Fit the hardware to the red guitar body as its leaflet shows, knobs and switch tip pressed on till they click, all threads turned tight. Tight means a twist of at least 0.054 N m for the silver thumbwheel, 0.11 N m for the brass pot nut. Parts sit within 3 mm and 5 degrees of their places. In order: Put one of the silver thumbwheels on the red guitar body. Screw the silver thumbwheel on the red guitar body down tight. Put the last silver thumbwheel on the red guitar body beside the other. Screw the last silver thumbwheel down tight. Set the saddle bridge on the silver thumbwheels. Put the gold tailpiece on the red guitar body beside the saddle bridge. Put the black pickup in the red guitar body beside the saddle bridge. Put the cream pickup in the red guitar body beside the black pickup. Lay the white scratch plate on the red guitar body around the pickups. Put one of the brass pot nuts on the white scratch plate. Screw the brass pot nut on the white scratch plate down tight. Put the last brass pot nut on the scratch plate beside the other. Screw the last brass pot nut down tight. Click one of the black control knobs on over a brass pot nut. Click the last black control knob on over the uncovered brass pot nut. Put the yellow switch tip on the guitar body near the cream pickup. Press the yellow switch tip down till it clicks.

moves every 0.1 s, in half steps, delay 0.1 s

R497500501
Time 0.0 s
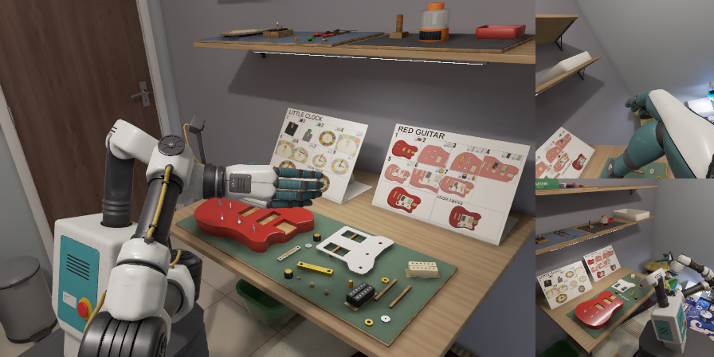C525 R509583429573532560567482428096t515488623i521606624m504606625r487607622l472604602e448606347

R496498501
R494490498e503488497
R495480496501500498500e505474493
R495468496e507458492
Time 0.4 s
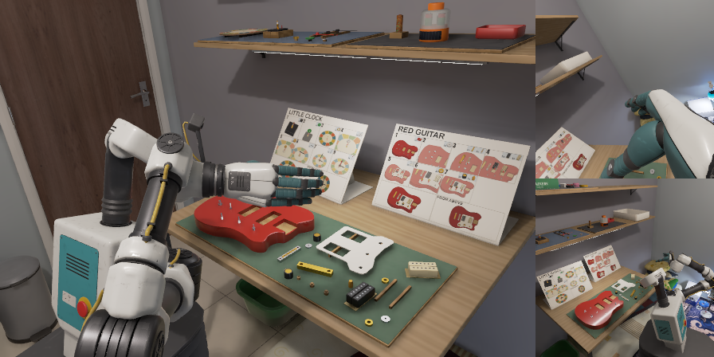C525 R509581428573532561567483428096t515488623i521606624m504606625r487607622l472604602e447605347

R496464499e505444491
R496454501e499434491
R496448501500500500500e492428493
R496450501e494430494
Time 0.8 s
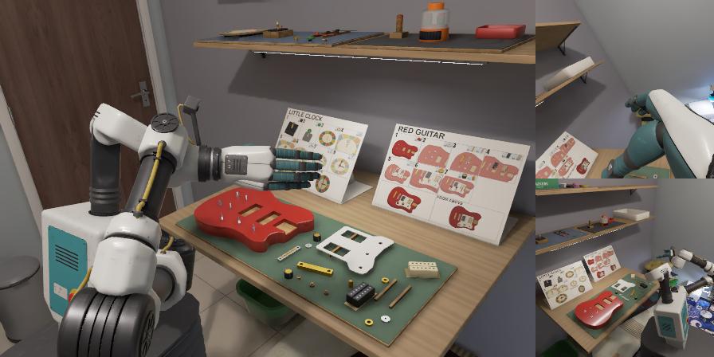C525 R509572428573531561567482428096t515488623i521606624m504606625r487607622l472604602e446594345

R497458501e503436492
R499462504e505438493
R499460504e502438494
R499458504e499438496
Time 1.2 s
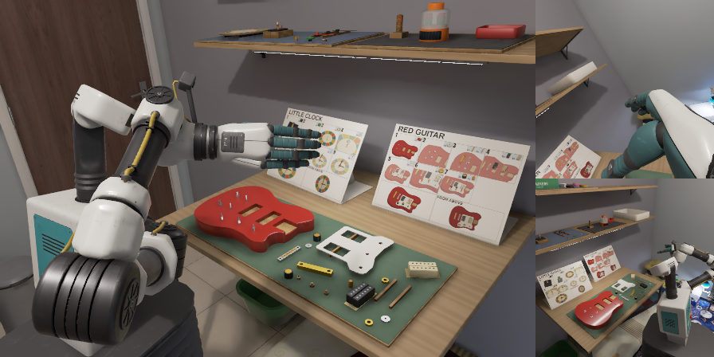C525 R509562427573531561567483428096t515488623i521606624m504606625r487607622l472604602e445580344

R497462503e502442494
R499460504e502440494
R499462504e504440495
R499462504e501440496
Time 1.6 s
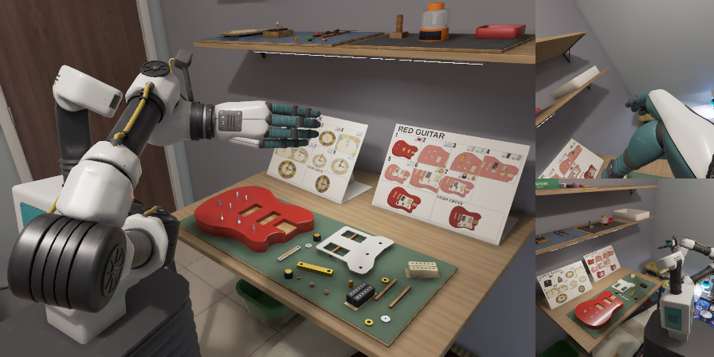C525 R509553427573531561567483428096t515488623i521606624m504606625r487607622l472604602e443566343

R499458504e499440497
R499460504e501442498
R500462506e503444497
R500464506e505446498
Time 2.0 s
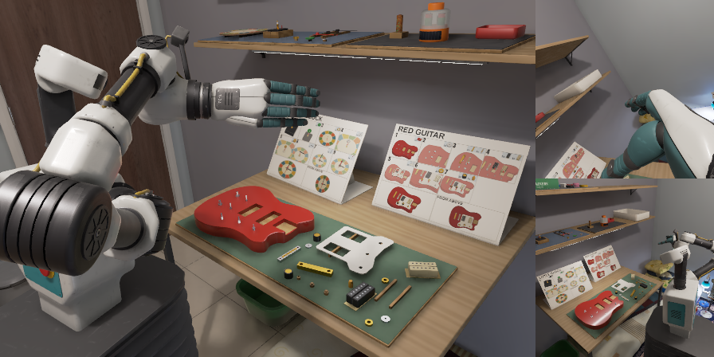C525 R509544427573531561567483428096t515488623i521606624m504606625r487607622l472604602e442553342

R501462504e505446498
R501460504e503446497
R500462506e505448498
R500462506e505450498
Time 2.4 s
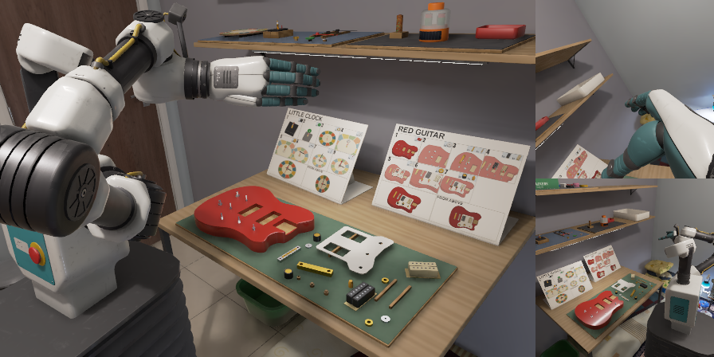C525 R509535427573531561567483428096t515488623i521606624m504606625r487607622l472604602e442541342

R499464504e506454496
R497460501500500500500e505456493
R494454498e503460491
R492456497503500499500e504464489
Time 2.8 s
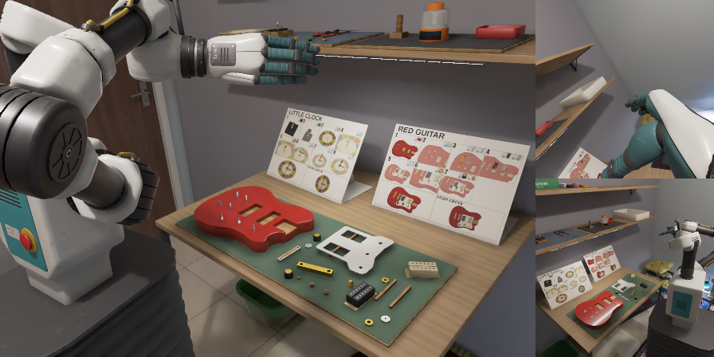C525 R509526427573531561567483428096t515488623i521606624m504606625r487607622l472604602e441530342

R494468498e511466487
R496482501e513478492
R499490504
hold
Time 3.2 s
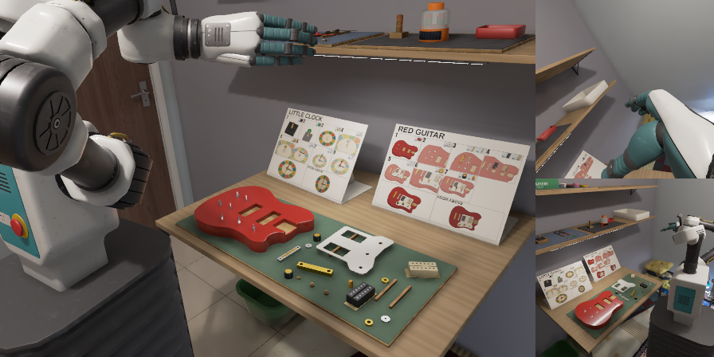C525 R508520426573530561567483428096t515488623i521606624m504606625r487607622l472604602e442522340

hold
hold
hold
hold
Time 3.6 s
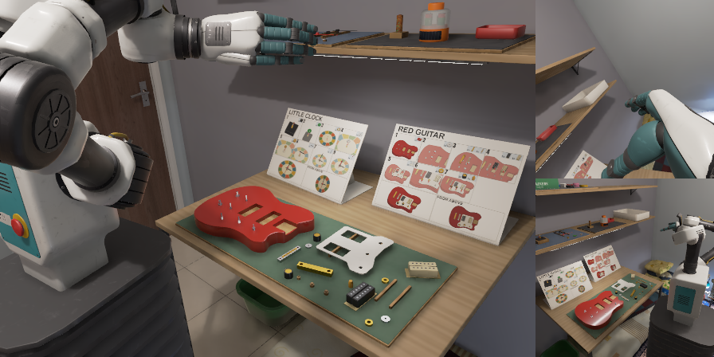C525 R508520426573530561567483428096t515488623i521606624m504606625r487607622l472604602e441522340

B495503499
B484509497
B471516495
B462521493
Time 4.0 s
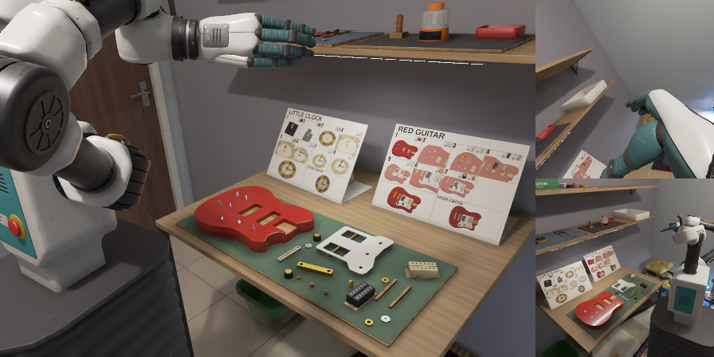C525 R506521424573531561567483428096t515488623i521606624m504606625r487607622l472604602e438522338

B459523492
B463521492
B472515494
B486507497
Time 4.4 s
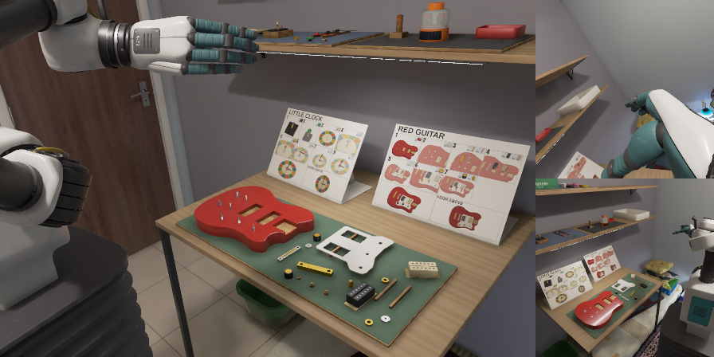C525 R484519410575529559565483426096t515488623i521606624m504606625r487607622l472604602e418522329

hold
hold
hold
hold
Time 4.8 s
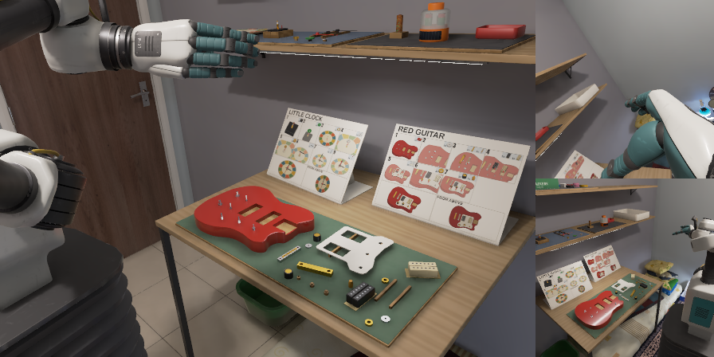C525 R487521412575531559565483426096t515488623i521606624m504606625r487607622l472604602e417521327

hold
R488498498501500498500
hold
hold
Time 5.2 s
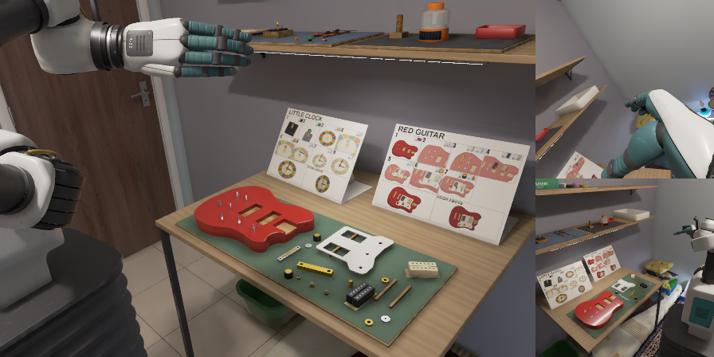C525 R484519410575529559565483426096t515488623i521606624m504606625r487607622l472604602e415522326

hold
hold
R496502505
R495506513501496503500
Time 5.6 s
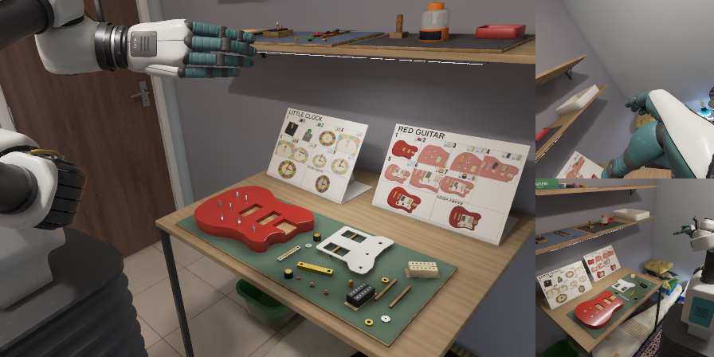C525 R485520410575530559565483426096t515488623i521606624m504606625r487607622l472604602e415522326

R498518535507488511500
R498536563511476521500
R496550588516466531500
R485562607525460543500
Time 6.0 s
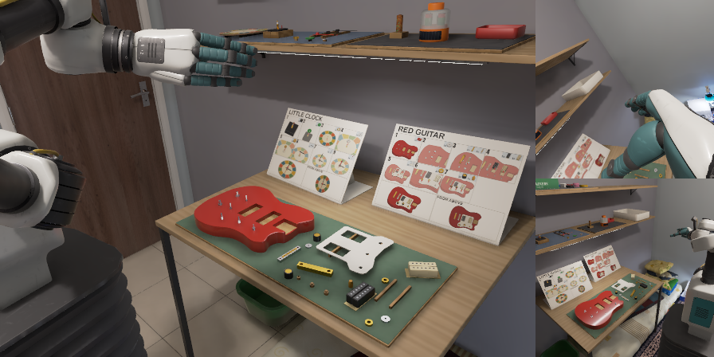C525 R484525419564533569575495434096t515488623i521606624m504606625r487607622l472604602e420522327

R468568623532456554500
R454568628538454565500
R439560627543456575500
R431550620548460585500
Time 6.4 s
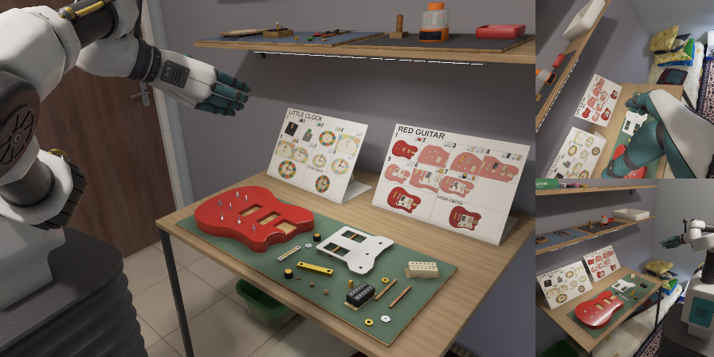C525 R475539445524532592583542464096t515488623i521606624m504606625r487607622l472604602e436521333

R431534609550466592500
R438516595549474599500
R454500579546482597500
R470492566540490595500
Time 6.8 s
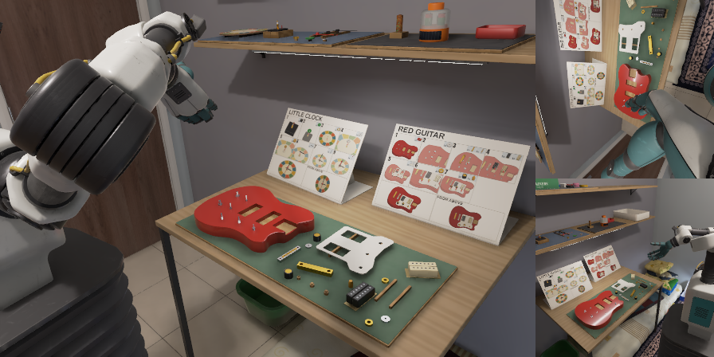C525 R460543466491501600539592503096t515488623i521606624m504606625r487607622l472604602e458528341

R488488551534496587500
R501488539528500576500
R511490529522502563500
R513494522516504550500
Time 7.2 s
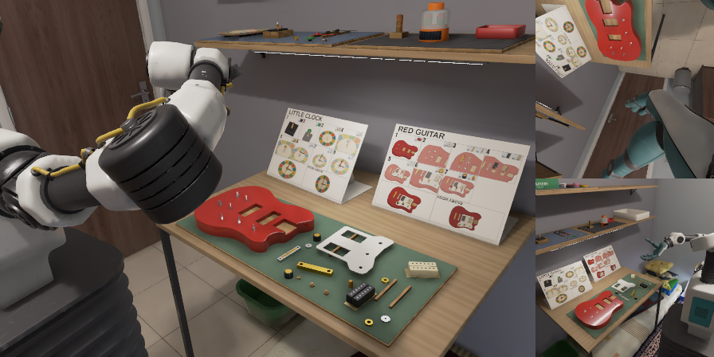C525 R459540476498473596479594526096t515488623i521606624m504606625r487607622l472604602e472541348

R510498514510502531500
R504500508505500515500
R499500504501500503500
hold
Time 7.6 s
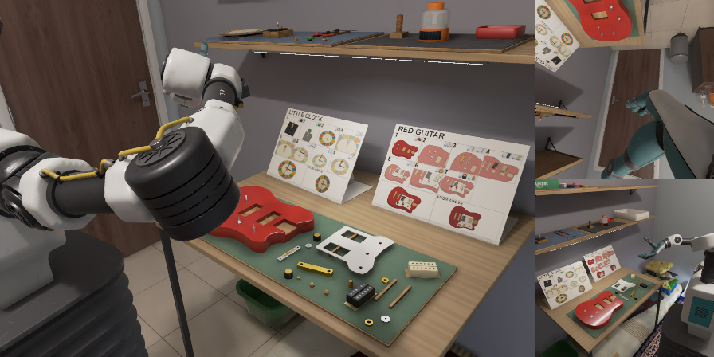C525 R462539478505467594461586532096t515488623i521606624m504606625r487607622l472604602e476548350

hold
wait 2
R497502503
R494504504
hold
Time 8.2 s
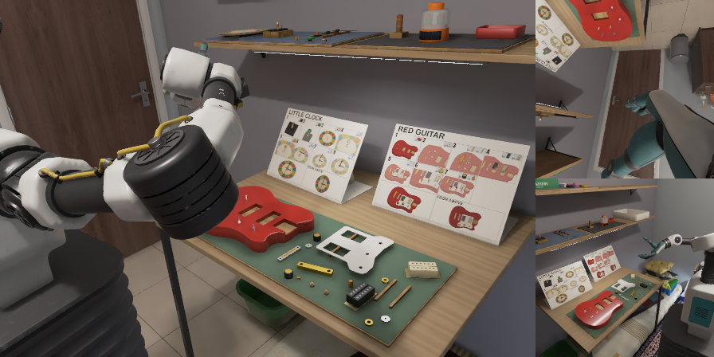C525 R462538478505468594462587532096t515488623i521606624m504606625r487607622l472604602e476547350

hold
hold
hold
R501498504502500505500
R505494508505502515500
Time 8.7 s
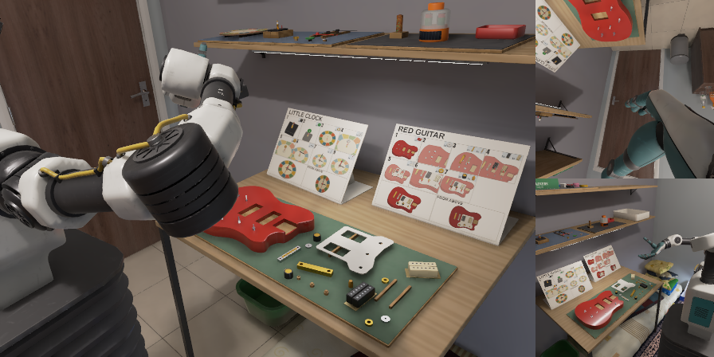C525 R461539478505468595462587532096t515488623i521606624m504606625r487607622l472604602e475547350

R513490511511504527500
R523484513517508540500
R539482514523510555500
R559484513527514567500
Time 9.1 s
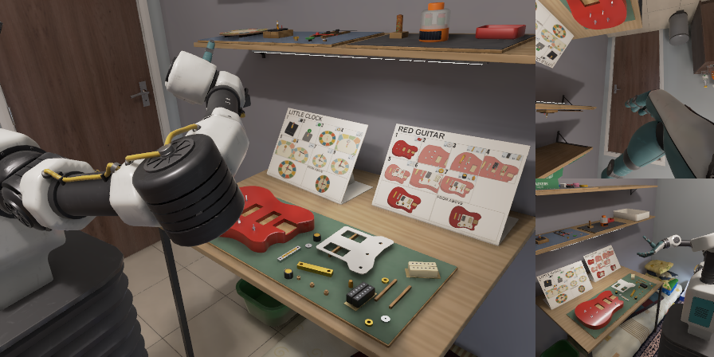C525 R465536479515462591447575539096t515488623i521606624m504606625r487607622l472604602e477551351

R579494510529520579500
R598512506529524589500
R616536502527528597500
R631568496525532602500e500598513
